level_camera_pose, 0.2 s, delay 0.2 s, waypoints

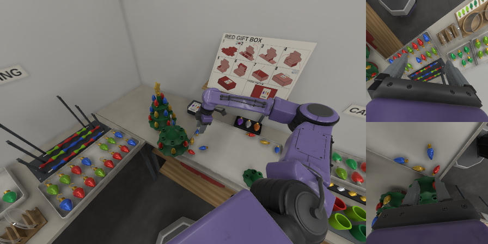R 97 520 453, -14 99 -3, 16 -1 -99, 40. L -553 286 108, 1 100 0, -96 1 -27, 94. Base. Head -28 46. Camera 710, 0 72 69, 100 0 0
R524630363486599497516499401040 L362571277501600500404501473094 B500500500 E500500

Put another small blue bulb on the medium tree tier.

R534658358494600499514500401040 L362571277500600500404500473094 B500500501 E500499
